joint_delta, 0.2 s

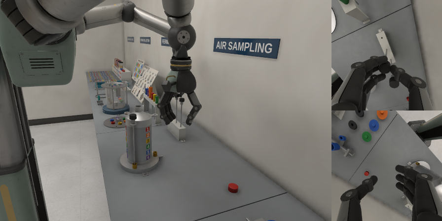R joints 120 55 -120 131 -76 10 28, 411 -261 296, 1 0 -100, -70 71 -1, 42, tips 0 -31 145, 23 29 147, 0 29 147, -23 28 146. L joints 107 25 -126 79 -65 20 -63, 618 214 238, -1 1 -100, 90 -44 -1, 20, tips 0 15 143, 23 -7 143, 0 -23 148, -23 -8 143. Torso joints 855. Base. Camera 152 -817 527, 34 88 -32, 93 -36 2

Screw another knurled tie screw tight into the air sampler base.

R500501500501500500500501t500500500i500500500m500500500r500500500 L545501494516485530505486t500494498i500498502m500514496r500498501 B500500500
